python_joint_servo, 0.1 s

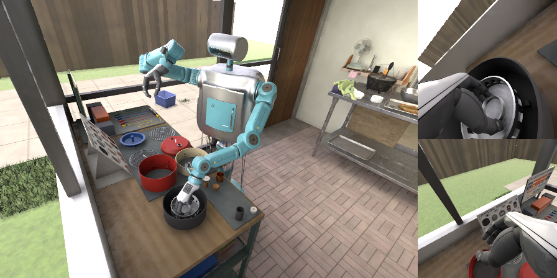R joints 114 33 -71 106 71 -115 157, 518 -157 493, 56 39 -73, 24 -92 -31, 26, tips 15 26 124, 21 67 125, 4 67 125. L joints 57 7 -49 50 20 -55 33, 655 115 42, 0 1 -100, -100 6 0, 53, tips 15 -10 125, 21 -79 126, 4 -78 126. Torso joints 348. Base. Camera 1152 496 832, -73 -40 -55, -51 86 5
right.servo_j([1.991, 0.576, -1.243, 1.854, 1.242, -2.009, 2.746])
right.gripper.move(0.026)
right.move_thumb(0.015, 0.026, 0.124)
right.move_index(0.021, 0.067, 0.125)
right.move_middle(0.004, 0.067, 0.125)
left.servo_j([0.993, 0.119, -0.858, 0.866, 0.349, -0.954, 0.575])
left.gripper.move(0.053)
left.move_thumb(0.015, -0.010, 0.125)
left.move_index(0.021, -0.079, 0.126)
left.move_middle(0.004, -0.078, 0.126)
torso.move(0.348)
base.move(0.000, 0.000, 0.000)

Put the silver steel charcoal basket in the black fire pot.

right.servo_j([1.991, 0.576, -1.243, 1.855, 1.243, -2.010, 2.747])
right.move_middle(0.004, 0.068, 0.125)
left.servo_j([0.994, 0.129, -0.853, 0.919, 0.331, -1.014, 0.612])
left.gripper.move(0.056)
left.move_thumb(0.016, -0.009, 0.125)
left.move_index(0.021, -0.080, 0.126)
left.move_middle(0.004, -0.079, 0.125)
